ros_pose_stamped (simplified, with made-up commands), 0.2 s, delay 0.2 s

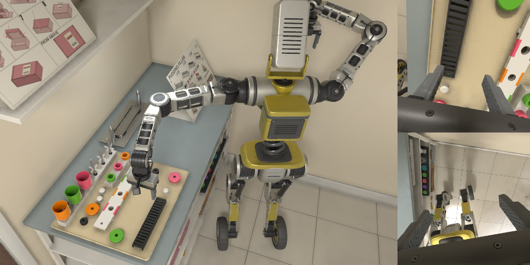R 366 -171 415, 0 0 -100, 0 -100 0, 110. L -302 570 139, 1 0 -100, 36 93 0, 63. Base. Camera -1093 406 1250, 71 -4 -70, -3 -100 2
right_pose: {position: {x: 0.3656, y: -0.1707, z: 0.4148}, orientation: {x: -1.000, y: 0.000, z: 0.000, w: 0.001}}
right_gripper: {position: 0.1100}
left_pose: {position: {x: -0.3022, y: 0.5704, z: 0.1389}, orientation: {x: 0.183, y: 0.983, z: 0.001, w: 0.004}}
left_gripper: {position: 0.0635}
base: {forward: 0.0000, left: 0.0000, turn_left: 0.000}

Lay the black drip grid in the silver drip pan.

right_pose: {position: {x: 0.3656, y: -0.1707, z: 0.4148}, orientation: {x: -1.000, y: 0.000, z: 0.000, w: 0.000}}
left_pose: {position: {x: -0.3576, y: 0.5554, z: 0.1254}, orientation: {x: 0.182, y: 0.983, z: 0.001, w: 0.000}}
base: {forward: -0.0001, left: 0.0000, turn_left: 0.000}
